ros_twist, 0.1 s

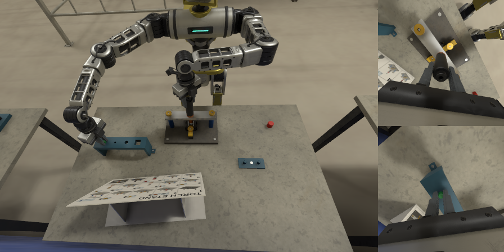R 558 -456 114, 0 0 -100, -96 26 0, 12. L 416 -51 220, 0 1 -100, -66 75 1, 36. Base. Camera 915 9 800, -54 -8 -84, -4 100 -7

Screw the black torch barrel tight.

right_twist: {linear: {x: 0.000, y: 0.000, z: 0.000}, angular: {x: 0.00, y: 0.00, z: 0.00}}
right_gripper: {position: 0.000}
left_twist: {linear: {x: 0.000, y: 0.001, z: 0.000}, angular: {x: -0.05, y: -0.03, z: -2.25}}
left_gripper: {position: 0.025}
cmd_vel: {linear: {x: 0.000, y: 0.000}, angular: {z: 0.00}}
